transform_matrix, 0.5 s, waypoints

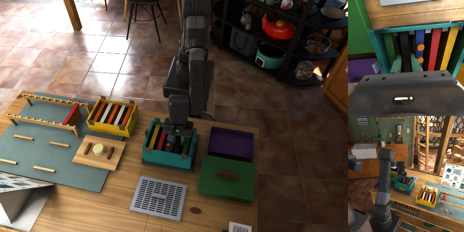R 571 48 992, 0 0 -100, 0 -100 0, 25. Base. Camera 1162 173 1893, -62 -15 -77, -22 98 -1
matrix: 1.000 -0.001 -0.003 0.571 -0.001 -1.000 0.001 0.048 -0.003 -0.001 -1.000 0.992; gripper: 0.025
base: 0.000 0.000 0.000

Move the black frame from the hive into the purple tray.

matrix: 1.000 -0.001 -0.002 0.571 -0.001 -1.000 0.001 0.048 -0.002 -0.001 -1.000 0.989; gripper: 0.000
